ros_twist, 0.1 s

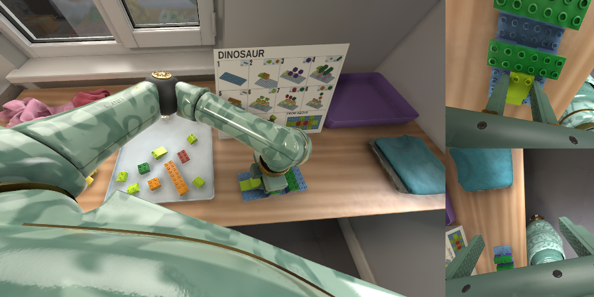R 416 -488 356, 0 0 -100, -85 -53 0, 110. L 345 -49 51, 0 0 -100, -88 -47 0, 31. Base. Camera 175 20 508, 46 15 -87, 31 -95 0

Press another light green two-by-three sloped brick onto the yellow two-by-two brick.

right_twist: {linear: {x: 0.000, y: 0.000, z: 0.000}, angular: {x: 0.00, y: 0.00, z: 0.00}}
right_gripper: {position: 0.110}
left_twist: {linear: {x: 0.000, y: 0.000, z: -0.031}, angular: {x: 0.00, y: 0.00, z: 0.00}}
left_gripper: {position: 0.000}
cmd_vel: {linear: {x: 0.000, y: 0.000}, angular: {z: 0.00}}
